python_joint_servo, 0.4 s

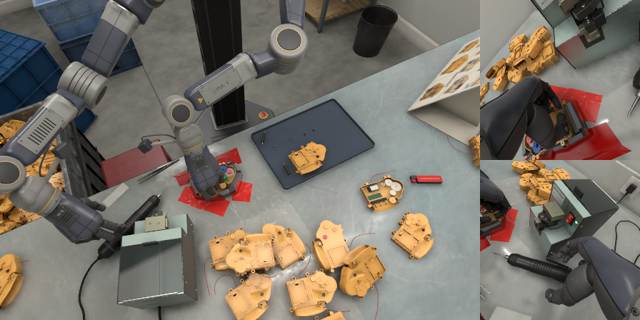R joints 49 68 -36 38 68 -93 -47, 562 -435 82, -23 20 -95, 85 51 -10, 60, tips 15 10 124, 23 84 125, 6 85 125, -10 40 66, -21 39 60. L joints -31 73 -80 40 37 -80 85, 520 -203 15, -5 2 -100, -99 -16 5, 4, tips 18 -34 106, 18 -60 107, 6 -45 71, -10 -41 65, -21 -40 58. Torso joints 489. Base. Camera 883 -178 738, -50 11 -86, 28 96 -4
right.servo_j([0.847, 1.186, -0.626, 0.666, 1.183, -1.629, -0.827])
right.gripper.move(0.060)
right.move_thumb(0.015, 0.010, 0.124)
right.move_index(0.023, 0.084, 0.125)
right.move_middle(0.006, 0.085, 0.125)
right.move_ring(-0.010, 0.040, 0.066)
right.move_little(-0.021, 0.039, 0.060)
left.servo_j([-0.542, 1.273, -1.399, 0.706, 0.641, -1.400, 1.484])
left.gripper.move(0.004)
left.move_thumb(0.018, -0.034, 0.106)
left.move_index(0.018, -0.060, 0.107)
left.move_middle(0.006, -0.045, 0.071)
left.move_ring(-0.010, -0.041, 0.065)
left.move_little(-0.021, -0.040, 0.058)
torso.move(0.489)
base.move(0.000, 0.000, 0.000)

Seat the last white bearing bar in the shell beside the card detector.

right.move_index(0.024, 0.085, 0.125)
right.move_little(-0.021, 0.040, 0.059)
left.servo_j([-0.541, 1.278, -1.395, 0.709, 0.642, -1.407, 1.480])
left.gripper.move(0.008)
left.move_thumb(0.018, -0.029, 0.107)
left.move_index(0.017, -0.067, 0.108)
left.move_middle(0.006, -0.045, 0.073)
left.move_little(-0.021, -0.039, 0.060)
